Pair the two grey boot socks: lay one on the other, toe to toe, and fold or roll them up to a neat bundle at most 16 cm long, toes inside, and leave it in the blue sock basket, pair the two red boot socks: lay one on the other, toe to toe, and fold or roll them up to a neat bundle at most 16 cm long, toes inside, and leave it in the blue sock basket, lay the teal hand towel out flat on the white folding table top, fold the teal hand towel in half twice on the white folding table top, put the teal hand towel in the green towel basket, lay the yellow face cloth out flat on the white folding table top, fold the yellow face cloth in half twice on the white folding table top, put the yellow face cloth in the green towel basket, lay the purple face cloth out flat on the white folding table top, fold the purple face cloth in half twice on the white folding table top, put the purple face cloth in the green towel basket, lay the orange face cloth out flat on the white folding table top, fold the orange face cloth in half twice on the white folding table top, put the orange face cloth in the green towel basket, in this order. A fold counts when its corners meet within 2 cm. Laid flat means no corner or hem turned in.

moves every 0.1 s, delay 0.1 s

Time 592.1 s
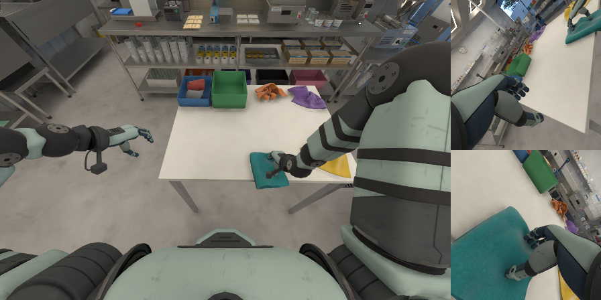C556 R547648330500600500493500600067t512499605i518578605m504579605r490574602e558531299 L426604326511599514443517420050t512492605i517429605m503430605r489429602e368571248 E500556

hold
R500498498
R500493498501499500500i500501500r500503500
R501487498503498501500t500499500i500502500m499501500r500506500
R501482498505497502500r500507500
R502484496508495502500
R502489495511494502500m500501500
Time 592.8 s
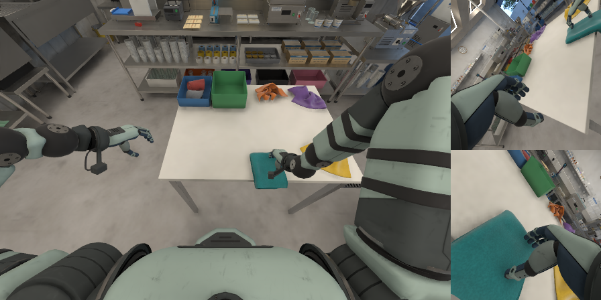C556 R547643330499600504491496600069t512498605i518580605m503580605r490579602e561527296 L426604326511599513443517420050t512492605i517429605m503430605r489429602e368571248 E500556

R504493493514494503500
R505495491514494503500
R506497490514495503500
R505498490513495503500
R505500489513495503500
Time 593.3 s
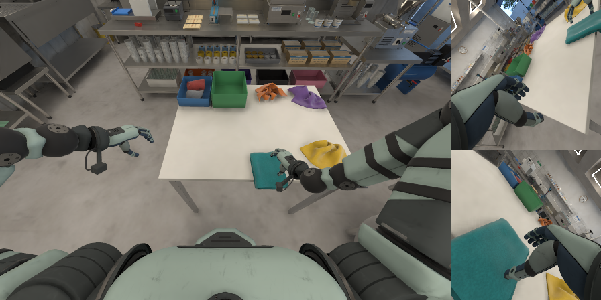C556 R548639327493596526482474595070t512498605i518580605m503581605r490581602e591540289 L426604326511599514443517420050t512492605i517429605m503430605r489429602e368571248 E500556

R505500487515494503500
R507502485517495503500
R507504484517496504500
R506506483516496504500e513545470
R505507483515496504500e508534477
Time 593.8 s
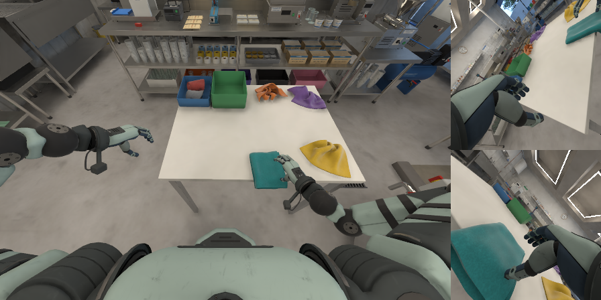C556 R551640321485586548477449583070t512498605i518580605m503581605r490581602e615573270 L426604326511599514443517420050t512492605i517429605m503430605r489429602e368571248 E500556

R504506484512497503500e504524485
R502505488508497502500e500516493
R501503493505498502500e500509496
R500501497e499504500
hold
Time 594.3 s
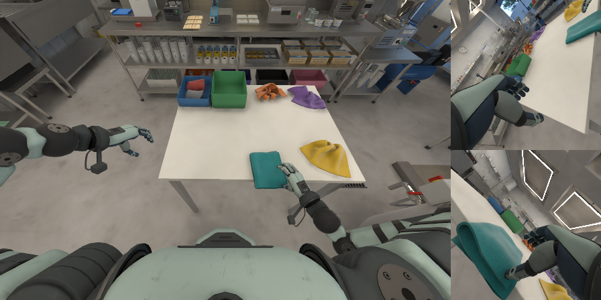C556 R553642315479575563476434571070t512498605i518580605m503581605r490581602e618585262 L426604327511599514443517420050t512492605i517429605m503430605r489429602e368571249 E500556

hold
hold
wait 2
R499500499
hold
R499500499
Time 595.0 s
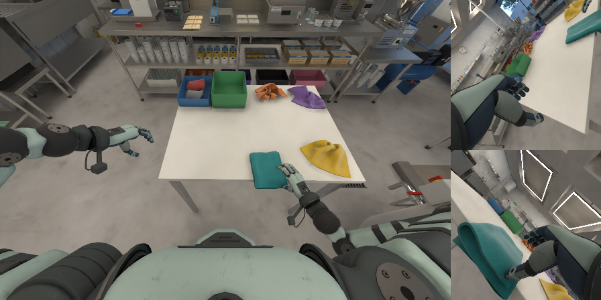C556 R552643315478575563476433571070t512498605i518580605m503581605r490581602e617586263 L426604327511599514443517420050t512492605i517429605m503430605r489429602e368571249 E500556

hold
hold
R501499497
R501499493502500500500e502504492
R501500488503500501500e502508489
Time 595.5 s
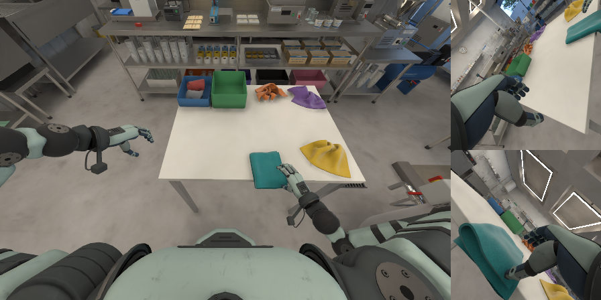C556 R552643315478575563476433571070t512498605i518580605m503581605r490581602e617586263 L426604327511599514443517420050t512492605i517429605m503430605r489429602e368571248 E500556

R501501484504499502500e501510489
R500502487505499502500e499512493
R499505491505500501500e497515499
R498513494504500501500e495520499
R497519496503500501500e494523496
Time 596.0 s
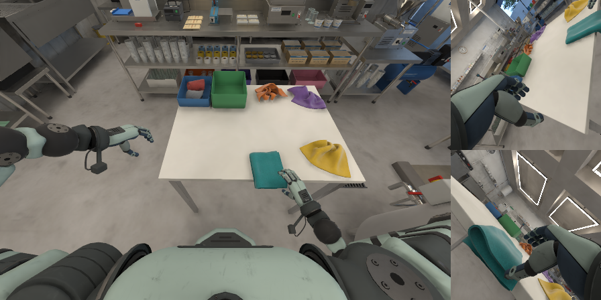C556 R552643309476569568477428565070t512498605i518580605m503581605r490581602e617592259 L426604327511599514443517420050t512492605i517429605m503430605r489429602e368571249 E500556

R498521497503501502500e494524492
R499518499503502502500e494522492
R498513503502502501500e494517496
R496508508501502500500e495512501
R495504513501502500500e495509503
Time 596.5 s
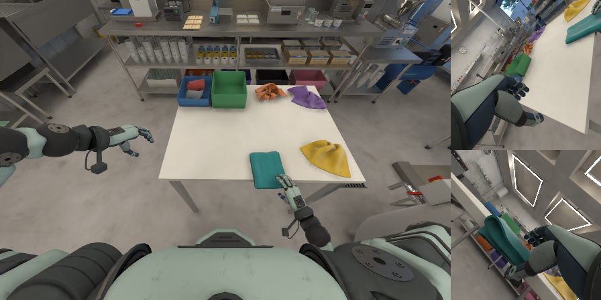C556 R551653309476565572480424562070t512498605i518580605m503581605r490581602e614603256 L426604327511599514443517420050t512492605i517429605m503430605r489429602e368571249 E500556

R495502514e496507502
R496501512500501500500e497505500
R498501507500501500500e499503499
R500500503
hold
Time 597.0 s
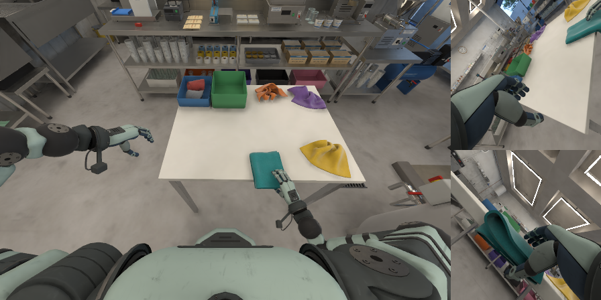C556 R549654315478565573481424562070t512498605i518580605m503581605r490581602e613606256 L426604327511599513443517420050t512492605i517429605m503430605r489429602e368571249 E500556

hold
hold
R500498499t500502500i500496500m500497500r500497500
R500496500t500504500i500494500m500495500r500495500
R500495501i500494500e502498495
R500495501t500503500i500494500m500495500r500495500e502499493
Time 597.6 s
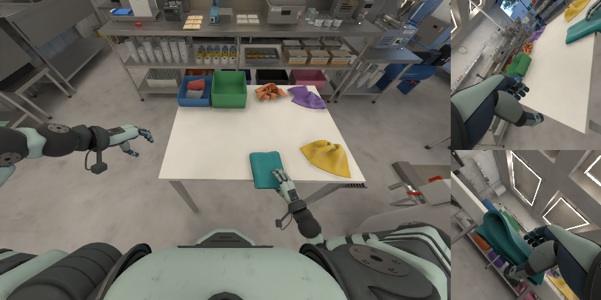C556 R549654316478565573481424562065t512500605i518577605m503578605r490579602e613606256 L426604327511599514443517420050t512492605i517429605m503430605r489429602e368571249 E500556

R500496500t500503500i500494500m500495500r500495500e502498496
R500496500t500503500i500494500m500495500r500495500e501499496
R500496500t500503500i500495500m500495500r500495500e501499495
R500496499t500503500i500495500m500495500r500495500e501499496
R501495498t500503500i500495500m500495500r500495500e501498497
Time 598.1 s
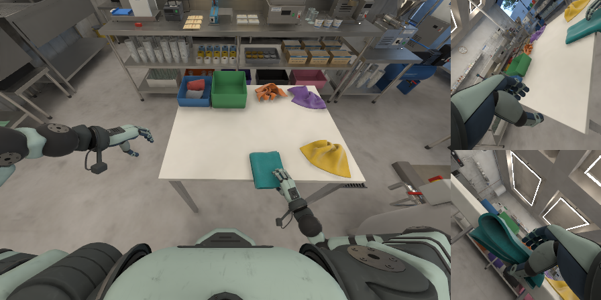C556 R549652317478564573481424562053t513504605i518568605m503571605r490571602e614605253 L426604327511599514443517420050t512492605i517429605m503430605r489429602e368571249 E500556

R501495498t500504500i500495500m500495500r500495500
R500495499i500495500m500495500r500495500
R500496499t500504500i500495500m500495500r500495500
R501498498t500504500i500496500m500495500r500495500
R501499497t500504500i500496500m500495500r500495500
